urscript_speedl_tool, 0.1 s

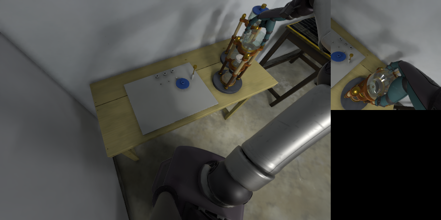R 415 412 588, 1 100 1, -48 -1 87, 82, tips 15 -2 125, 24 95 126, 6 95 125, -10 42 56, -22 42 51. Camera 749, 0 89 45, 100 0 0

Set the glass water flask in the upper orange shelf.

speedl(in_tool([-0.002, 0.001, 0.022, 0.00, 0.00, 0.00]), a=5)
rq_move(77)
set_thumb([0.000, 0.000, 0.000])
set_index([0.000, 0.000, 0.000])
set_middle([0.000, 0.000, 0.000])
set_ring([0.000, 0.000, 0.000])
set_little([0.000, 0.000, 0.000])
